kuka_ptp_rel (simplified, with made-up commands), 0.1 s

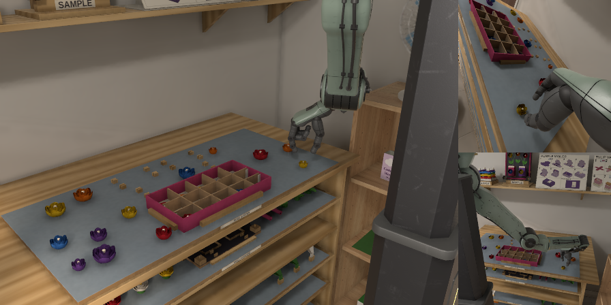R joints 68 34 51 37 -90 -98, 404 -476 927, 0 0 -100, 88 48 0, 24, tips 19 26 149, 20 86 150, 7 52 90, -13 48 79. Torso joints 824. Base. Camera -256 697 1506, 59 -70 -41, -77 -64 0

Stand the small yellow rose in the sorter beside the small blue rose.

PTP_REL {A1 0.05, A2 -0.34, A3 -0.45, A4 0.00, A5 0.61, A6 -0.52}
GRIP(24.3)
